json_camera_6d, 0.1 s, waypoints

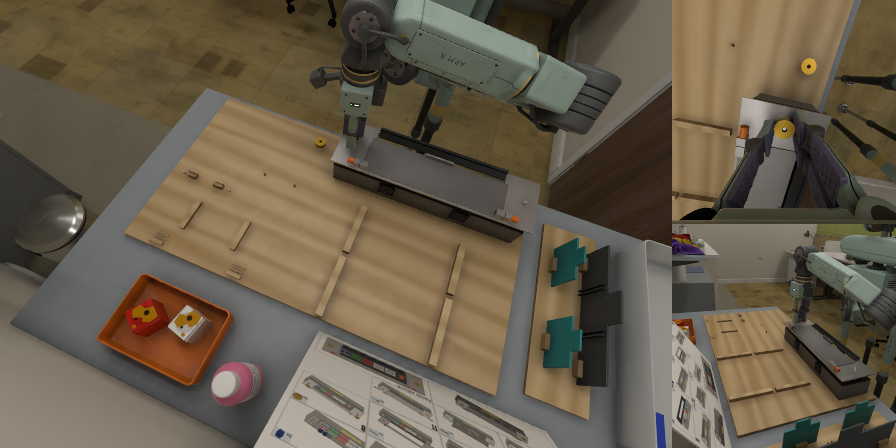R 34 -185 654, -4 43 90, 18 -89 43, 24. Base. Camera 624, 4 -42 -90
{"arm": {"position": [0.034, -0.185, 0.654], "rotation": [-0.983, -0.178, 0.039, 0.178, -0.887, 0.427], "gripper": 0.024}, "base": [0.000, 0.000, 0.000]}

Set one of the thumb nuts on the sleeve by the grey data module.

{"arm": {"position": [0.035, -0.185, 0.655], "rotation": [-0.481, -0.802, 0.354, 0.876, -0.421, 0.237], "gripper": 0.021}, "base": [0.000, 0.000, 0.000]}
